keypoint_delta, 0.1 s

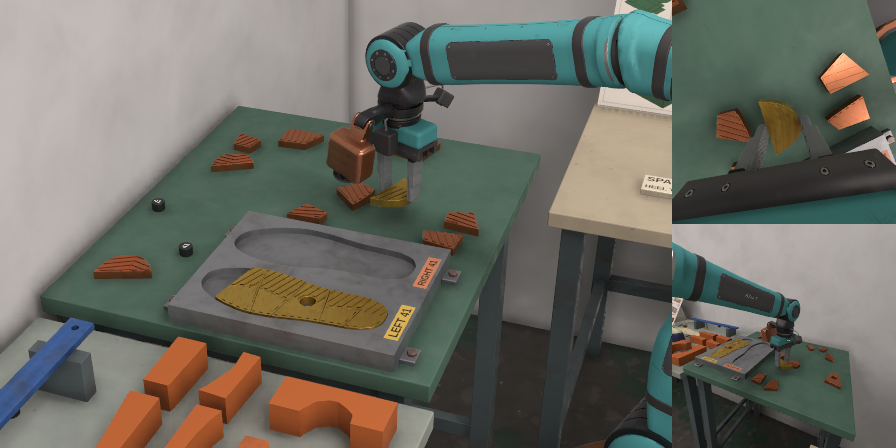R 92 875 1542, 1 100 0, 74 0 -67, 45. Camera 930, 0 52 85, 100 1 0

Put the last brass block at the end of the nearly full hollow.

R457485465527500509469501493
